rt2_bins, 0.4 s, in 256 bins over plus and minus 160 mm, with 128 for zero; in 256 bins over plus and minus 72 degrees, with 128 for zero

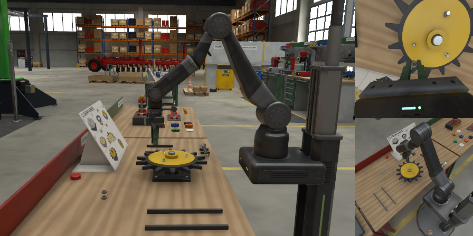R 565 -39 138, 1 0 -100, -39 92 0, 16. Base. Camera 491 1293 510, -2 -98 -19, -100 2 1

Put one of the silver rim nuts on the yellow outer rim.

0 100 120 124 127 128 148 254 128 128 128
